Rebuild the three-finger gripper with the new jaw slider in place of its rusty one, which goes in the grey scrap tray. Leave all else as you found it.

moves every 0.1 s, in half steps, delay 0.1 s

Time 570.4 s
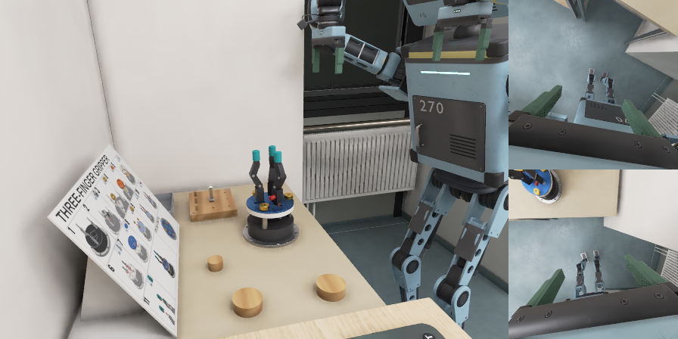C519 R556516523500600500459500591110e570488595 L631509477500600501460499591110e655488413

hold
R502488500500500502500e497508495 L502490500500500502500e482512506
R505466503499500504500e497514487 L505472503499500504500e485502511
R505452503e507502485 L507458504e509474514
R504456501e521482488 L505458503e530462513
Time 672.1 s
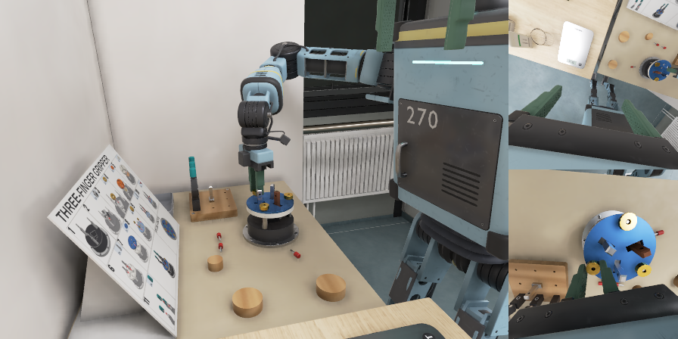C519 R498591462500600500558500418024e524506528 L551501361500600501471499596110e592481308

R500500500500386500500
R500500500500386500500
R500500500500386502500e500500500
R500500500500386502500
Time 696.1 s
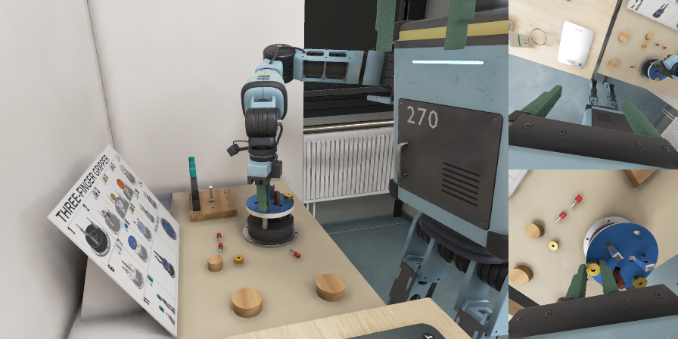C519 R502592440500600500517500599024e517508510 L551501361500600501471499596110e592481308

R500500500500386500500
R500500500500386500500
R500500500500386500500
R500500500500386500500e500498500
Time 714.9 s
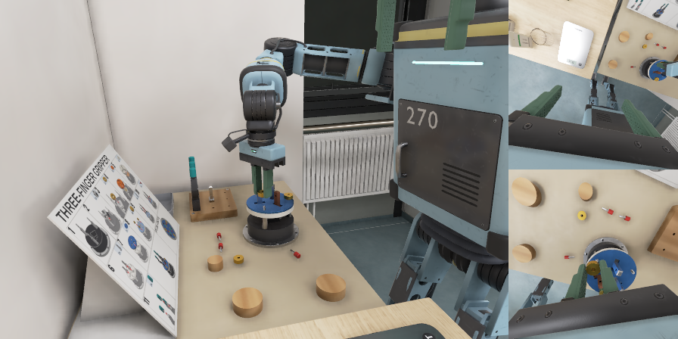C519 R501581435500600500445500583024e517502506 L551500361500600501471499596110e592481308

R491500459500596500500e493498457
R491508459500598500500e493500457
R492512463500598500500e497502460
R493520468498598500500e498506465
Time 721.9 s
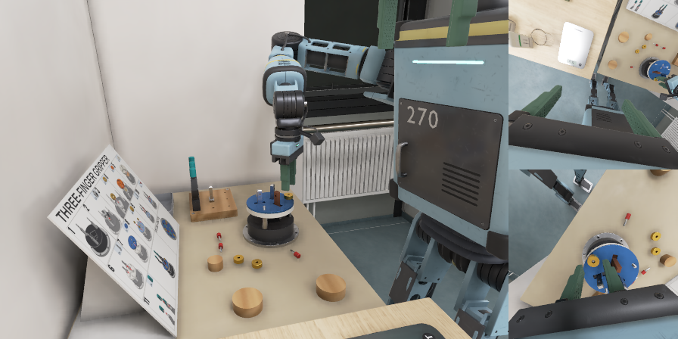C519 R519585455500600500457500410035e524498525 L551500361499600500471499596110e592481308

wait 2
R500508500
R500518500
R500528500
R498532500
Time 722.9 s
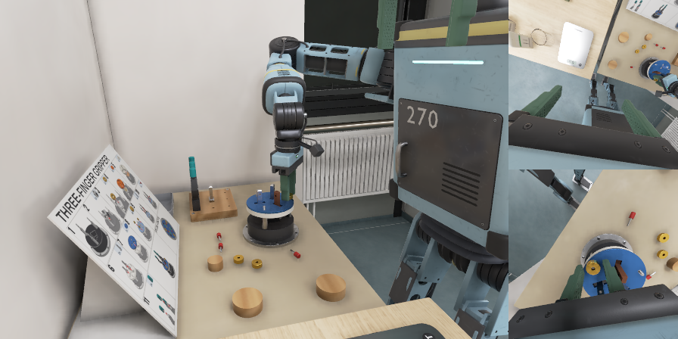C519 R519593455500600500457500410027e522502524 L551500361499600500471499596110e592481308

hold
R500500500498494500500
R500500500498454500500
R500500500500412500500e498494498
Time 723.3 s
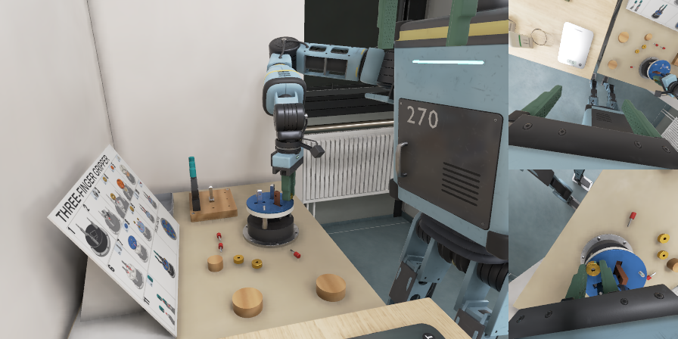C519 R519593455500600500462500407024e522503524 L551500361499600500471499596110e592481308

R500500500500394500500e500504502
R500500500500390500500
R500500500500390500500
R500500500500390500500
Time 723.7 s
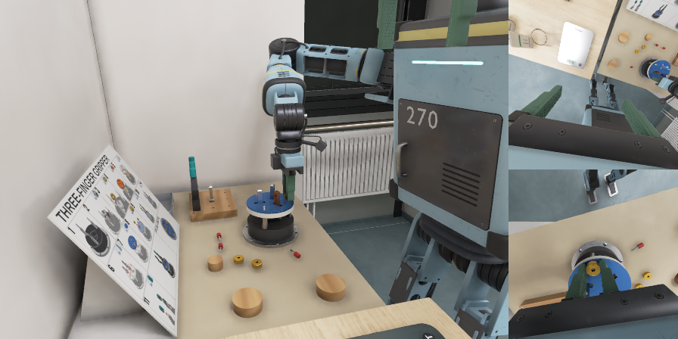C519 R519593455500600500539500408024e522503524 L551500361499600500471499596110e592481308

R500500500500388500500
R500500500500388500500
R500500500500390500500e499494496
R500500500500388500500
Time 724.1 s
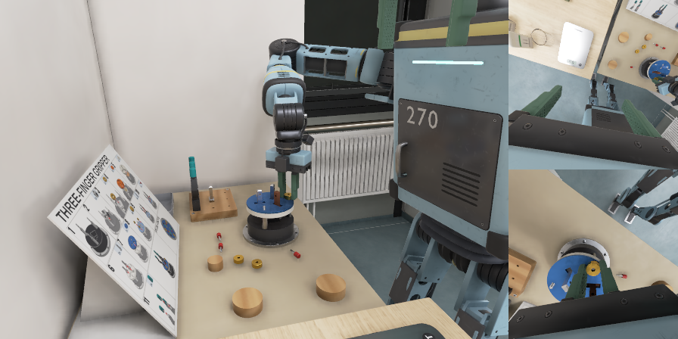C519 R519593455500600500594500467024e522503524 L551500361499600500471499596110e592481308

R500500498500390500500
R500500498500390500500e499494494
R500500498500390500500
R500500498500388500500
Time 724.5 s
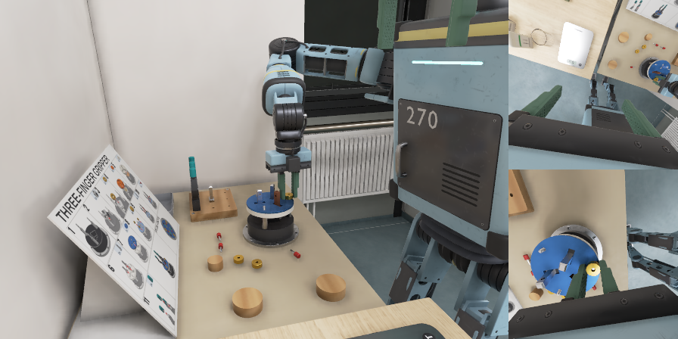C519 R519593455500600500588500547024e522502524 L551500361499600500471499596110e592481308

R500500500500388500500
R500500500500388500500e501514506
R500500500500390500500
R500500500500390500500
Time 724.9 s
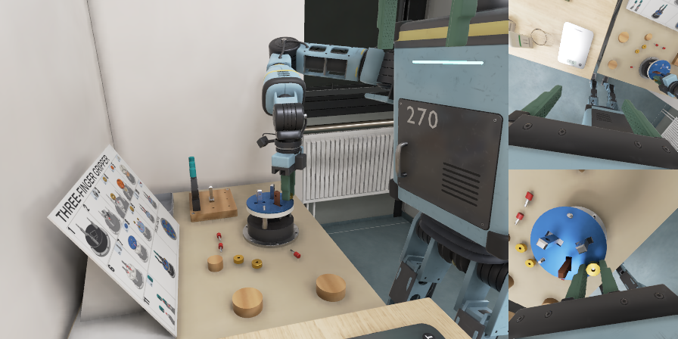C519 R519593455500600500525500597024e522504524 L551500361499600500471499596110e592481308

R500500500500390500500
R500500500500390500500e499492496
R500500500500390500500
R500500500500390500500
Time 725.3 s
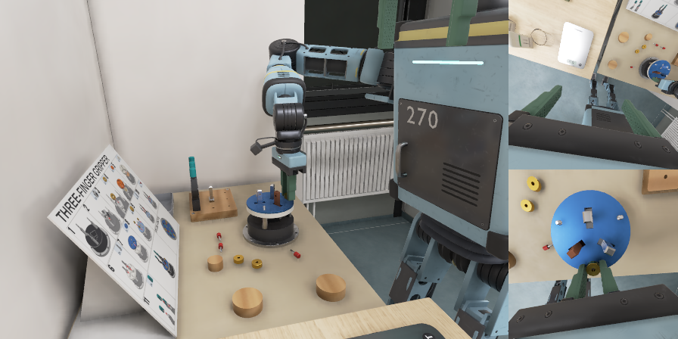C519 R519593455500600500446500584024e522503524 L551500361499600500470499596110e592481308

R500500500500388500500e501494496
R500500500500396500500
R500500500500436500500
R500500500500476500500
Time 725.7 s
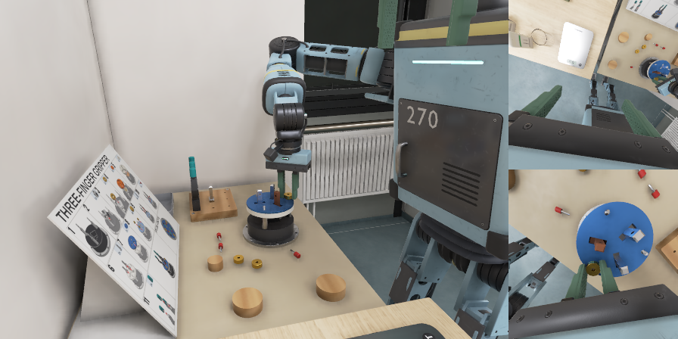C519 R519593455500600500404500529024e522502524 L551499361499600500471499596110e593481308

hold
hold
hold
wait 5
R500500500500548500514e500520510
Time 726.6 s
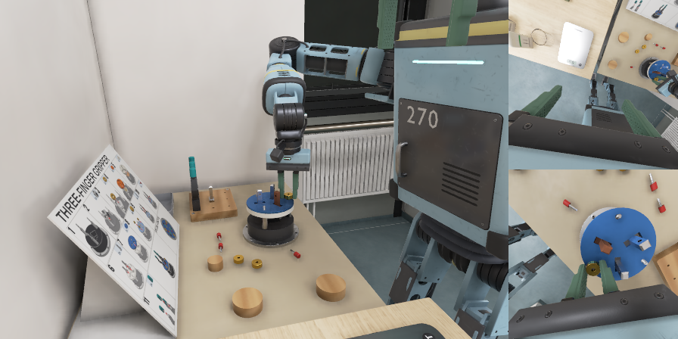C519 R519593455500600500402500518024e522502524 L551500361499600500471499596110e592481308

R500500500500596500507
R500500500500614500500
R500498500500614500500
R500500500500616500500
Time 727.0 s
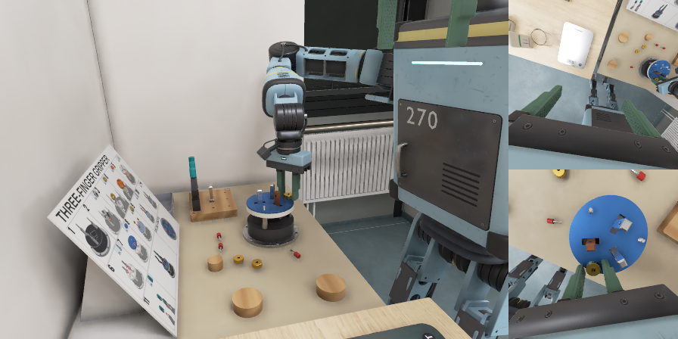C519 R519592455500600500434500575031e522506526 L551500361499600500470499596110e592481308

R500502500500618500500e502504500
R500500500500620500500
R500500500500620500500
R502502502500620500500e500506502
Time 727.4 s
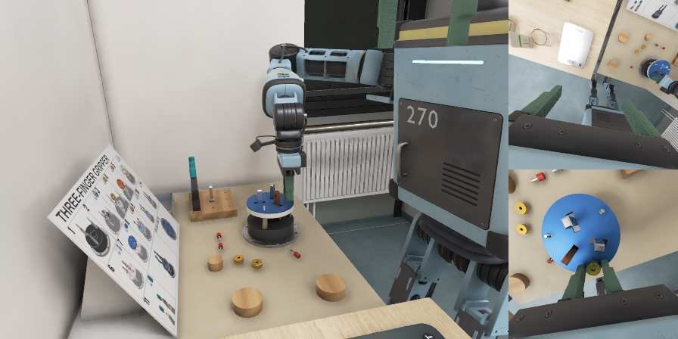C519 R519592455500600500505500600031e523507526 L551499361499600500471499596110e593481308

R500500500500618500500
R498498500500618500500
R500500500500616500500e502506502
R500500500500614502500
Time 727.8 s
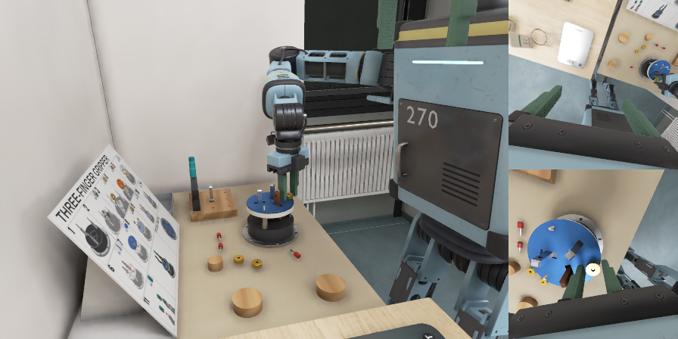C519 R519592455501600500587499549031e523509527 L551500361499600500471499596110e592481308

R500500500500614500500
R500502500500614500500e500506502
R500500500500614500500
R500500500500614500500
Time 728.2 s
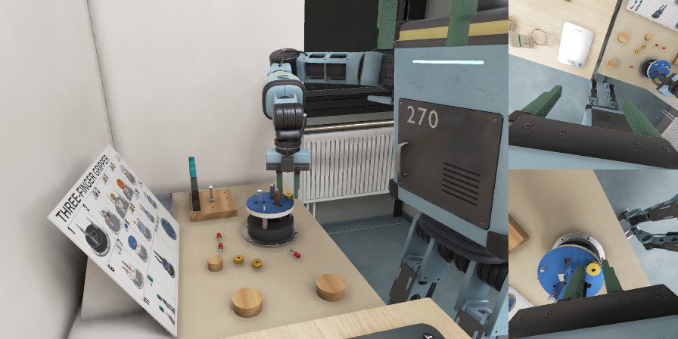C519 R519593455500600500594500467031e523511527 L551500361499600500470499596110e592481308

R500500500500612500500e502504502
R500500500500614500500
R500500500500614500500
R500500500500614500500e500506502
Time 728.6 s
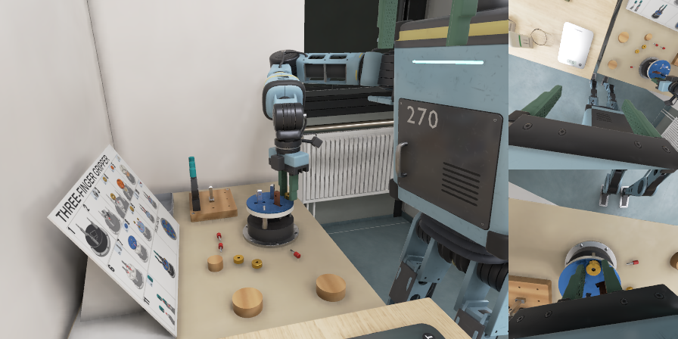C519 R519592455501600500537500407031e523513528 L551500361499600500471499596110e593481308

R500500500500614500500
R500500500500614500500
R500500500500614500500e500504500
R500500500500614500500
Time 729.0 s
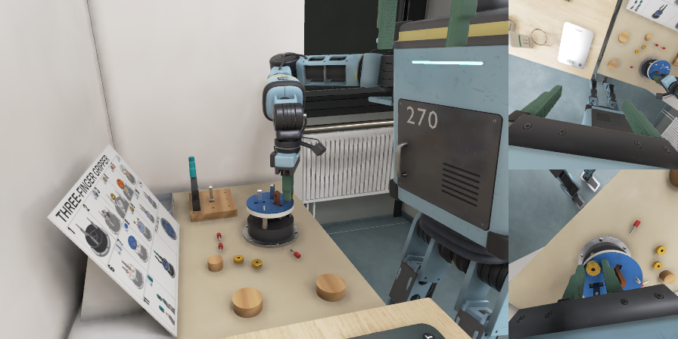C519 R519592455500600500454500411031e523514529 L551500361499600500470499596110e592481308

R500500500500614500500
R500500500500598500487
R500500500502520500500e500498498
R500500500502436500500
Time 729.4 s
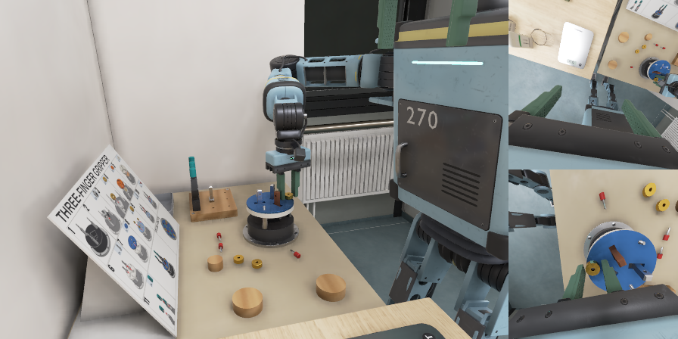C519 R519592455500600500408500461028e524515529 L551500361499600500470499596110e592481308

R500500500500394500500e498488498
R500500500500384500500
R500500500500386500500
R500500500500386500500e498490498
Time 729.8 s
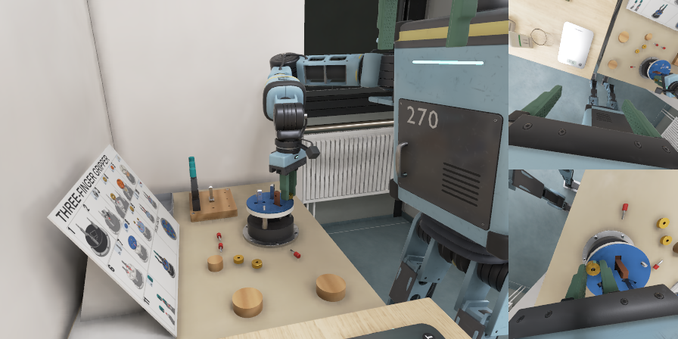C519 R519592455500600500449500414024e523514529 L551500361499600500470499596110e592481308

R500500500500386500500
R500500500500386500500
R500500500500386500500e501492496
R500500500500384500500
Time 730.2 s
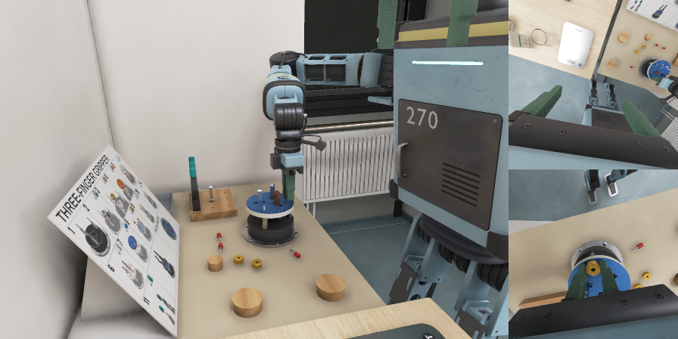C519 R519592455500600500541500409024e523512528 L551500361499600500471499596110e592481308

R500500500500386500500
R500500500500386500500e497492495
R500500500500386500500
R500500502500386500500
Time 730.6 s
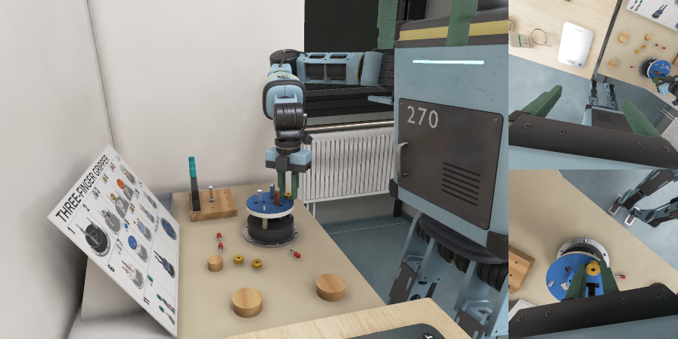C519 R519592455500600500592499462024e523510527 L551500361499600500471499596110e592481308

R500500502500386500500e499492496
R500500502500386500500
R500500502500386500500
R500500500500384500500e499492496
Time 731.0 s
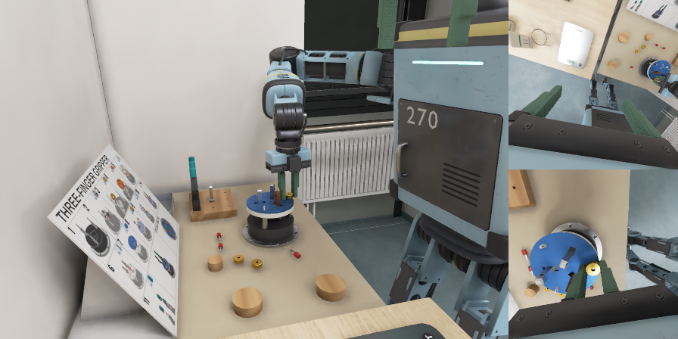C519 R519592455501600500590499544024e523509527 L551500361499600500470499596110e592481308

R500500500500382500500
R500500500500380500500
R500500500500380500500e499490496
R498500500500384500500
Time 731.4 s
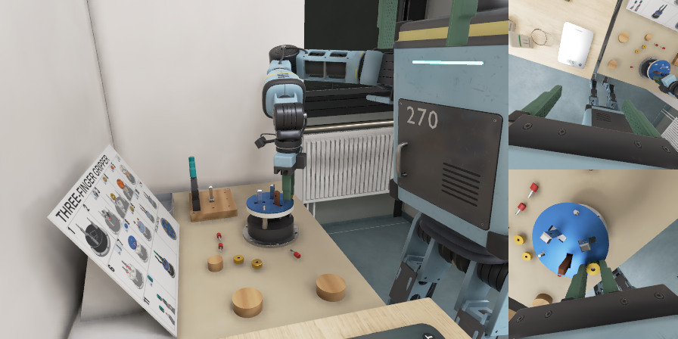C519 R519592455501600500512500599024e522507526 L551500361499600500471499596110e592481308

R498500500500384500500
R498500500500386502500e500492498
R498500500500386502500
R498500500500386500500
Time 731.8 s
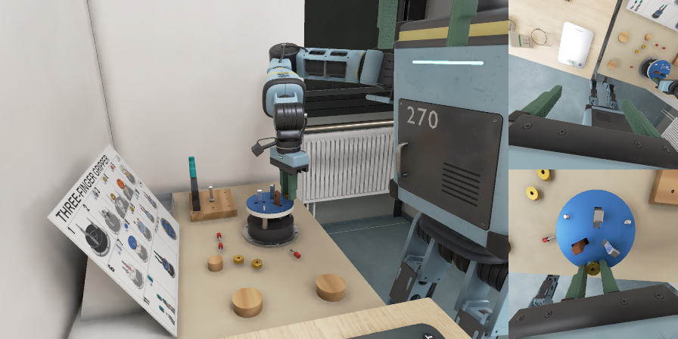C519 R519592455500600500441500581024e522506526 L551500361499600500471499596110e592481308

R498500500500396500514
R500500500500470500507e498494498
R500500500500558500500
R500500500500604500500
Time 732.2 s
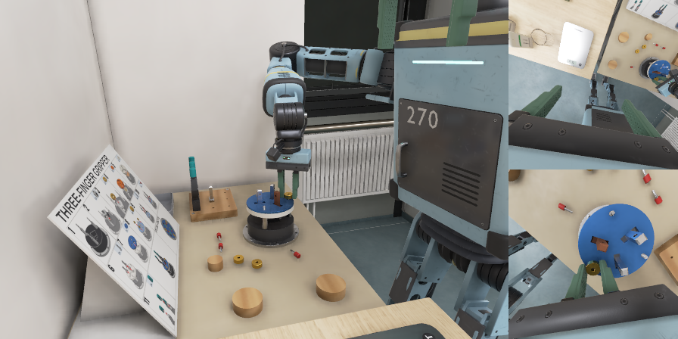C519 R519592455500600500406500533024e522505525 L551500361499600500470499596110e592481308

R500500500500616500500
R500500500500616500500e500504500
R500500500500614500500
R500500500500614500500
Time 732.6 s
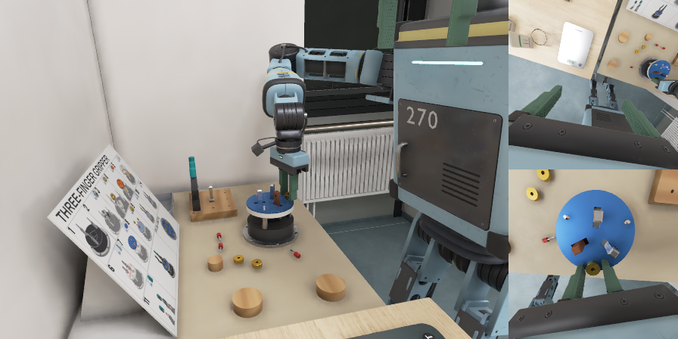C519 R519592455500600500460500591031e522507526 L551500361499600500471499596110e592481308

R500500500500618500500e502504502
R500500500500620500500
R500500500500620500500
R502502500500618500500e500506502
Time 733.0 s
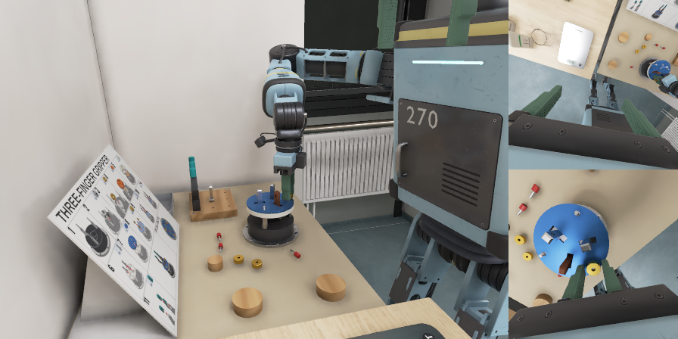C519 R519592455500600501554499584031e523509527 L551500361499600500471499596110e592481308

R498500500500616502500
R500500500500614500500
R500500500500614500500e501504504
R500500500500614500500
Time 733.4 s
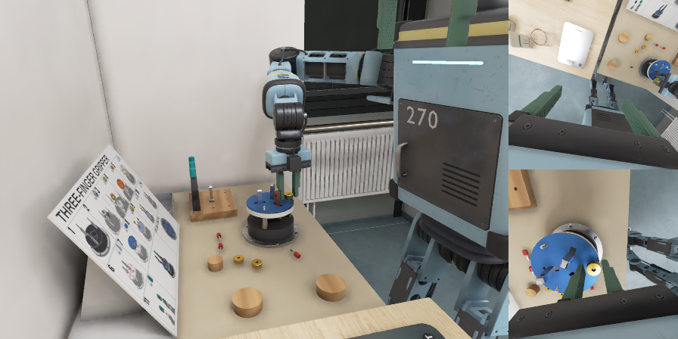C519 R519592455500600500597500524031e523510527 L551500361499600500470499596110e592481308

R500500500500614500500
R500500500500614500500e501504504
R500500500500614502500
R500500500500614502500
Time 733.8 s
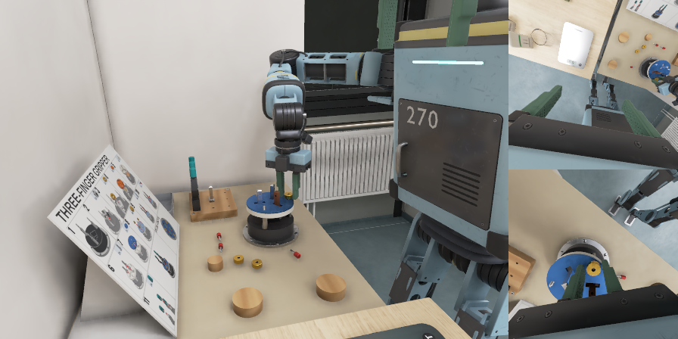C519 R519592455500600500575500434031e523511528 L551500361499600500471499596110e592481308

R500500500500614500500e502506502
R500500500500614500500
R500500500500614500500
R502502500500614500500e500504502
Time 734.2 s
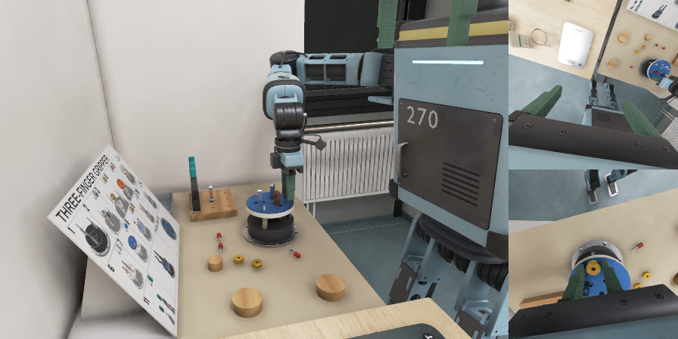C519 R519592455500600500499500400031e523513529 L551500361499600500471499596110e592481308

R500500500500612500500
R500500500500614500500
R500500500500614500500e502506502
R500500500500610500500
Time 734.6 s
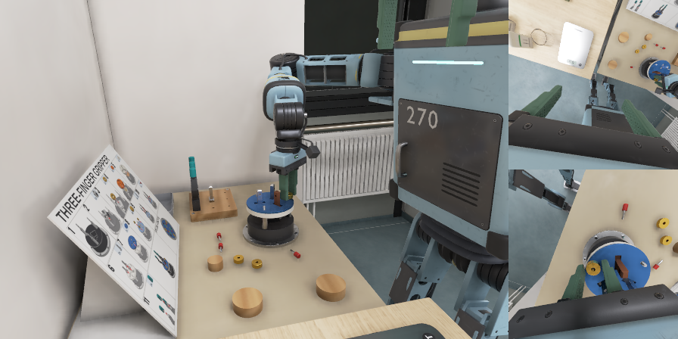C519 R519592455500600500424500435031e524514529 L551500361499600500470499596110e592481308

R500500500500576500500
R500502500500530500500
R498500500500506500500
hold
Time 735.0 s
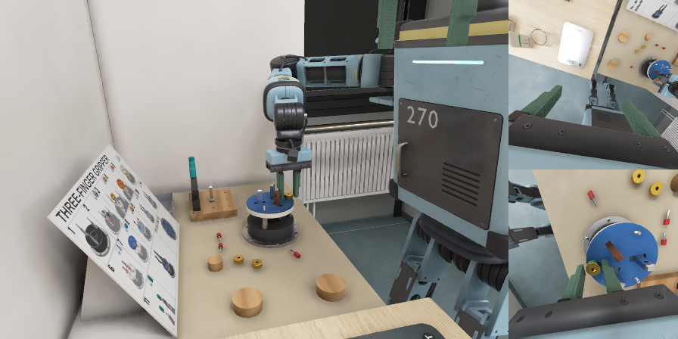C519 R519592455500600500403500474031e524515529 L551500361499600500471499596110e592481308

R500498500500496500487
R502498500500460500500
R500500500500416500500e498490498
R500500500500392500500
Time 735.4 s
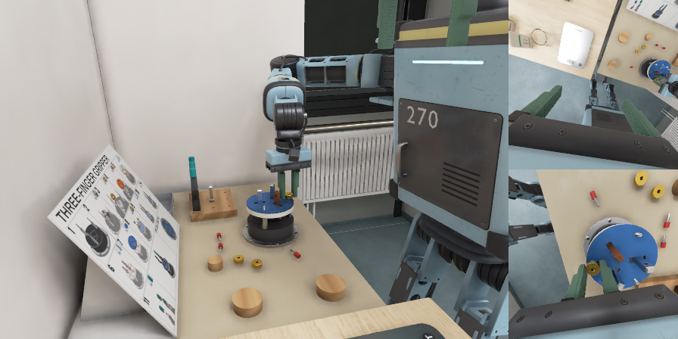C519 R519592455500600500407500463024e524515529 L551500361499600500471499596110e592481308

R500500500500388500500
R500500500500386500500e498490498
R500500500500386500500
R500500500500386500500
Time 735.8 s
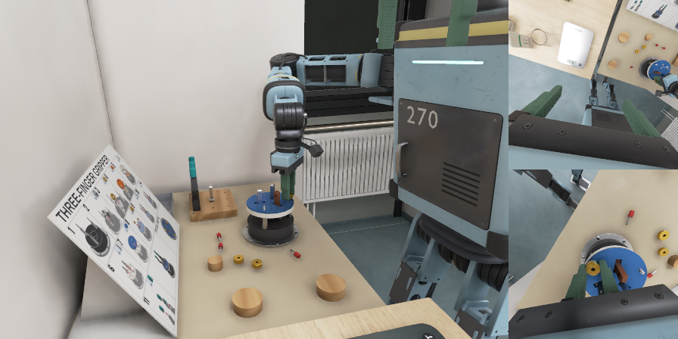C519 R519592455500600500475500403024e523513528 L551500361499600500470499596110e592481308

R500500500500386500500e498492498
R500500500500384500500
R500500500500386500500
R500498500500388500500e500490498
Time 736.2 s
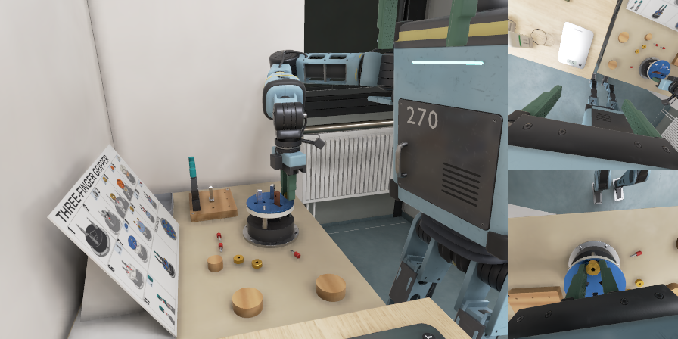C519 R519592455500600500547500412024e523511528 L551500361499600500470499596110e592481308

R500498500500386500500
R500498502500386500500
R500498502500386500500e498492498
R500498502500386500500
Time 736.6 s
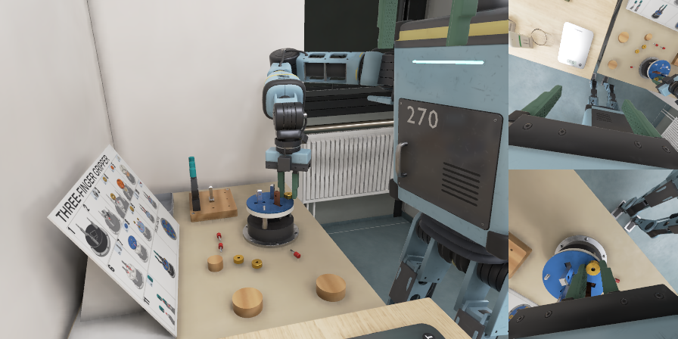C519 R519592455500600500597500477024e523510527 L551500361499600500471499596110e592481308

R500498502500386500500
R500498502502384500500e499490496
R500498502502384500500
R500498502500382500500
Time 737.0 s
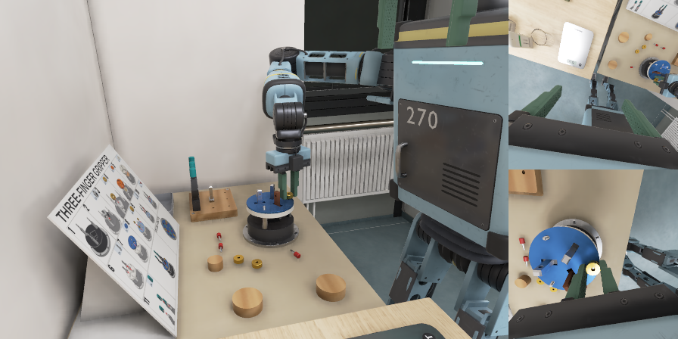C519 R519592455500600500574500567024e523508527 L551500361499600500471499596110e592481308

R500498502500380500500e499490496
R498498502500380500500
R498498500500382500500
R498498500502384500500e499492496
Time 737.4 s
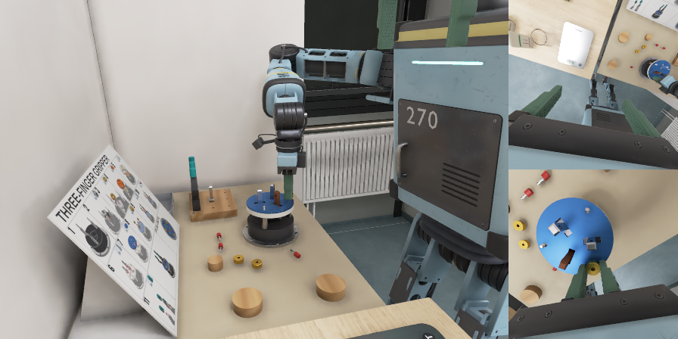C519 R519592455500600500494500600024e523507526 L551500361499600500470499596110e592481308

R498498500500386500500
R498498500500388500500e501490496
R498498500500386502500
R498498500500388502515
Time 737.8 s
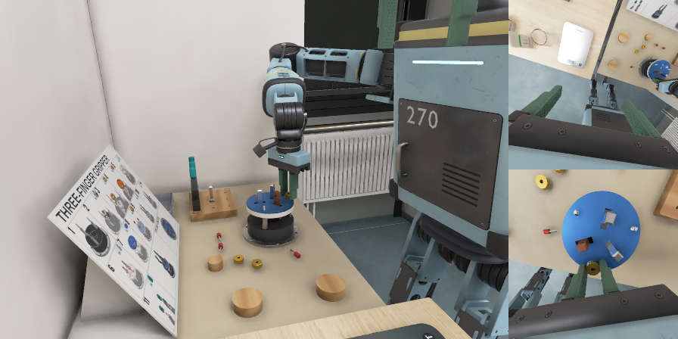C519 R519592455500600500421500561024e523506526 L551500361499600500471499596110e593481308

R498498500500454500507
R500500500500544500500e498496498
R502502500500598500500
R502500500500612500500
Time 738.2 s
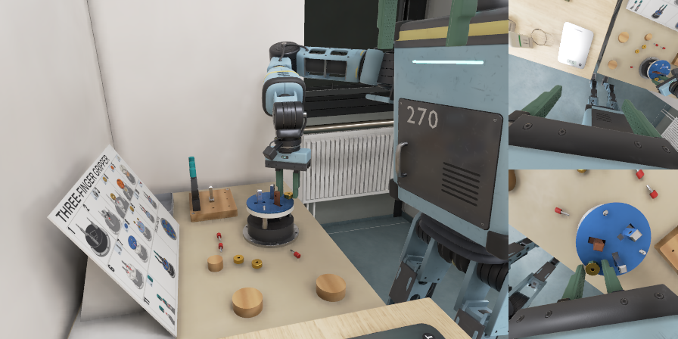C519 R519592455500600500411500546031e523505526 L551500361499600500471499596110e592481308

R500498500500614500500e502504502
R500500500500616500500
R500500500500616500500
R500502500500618500500e500506502
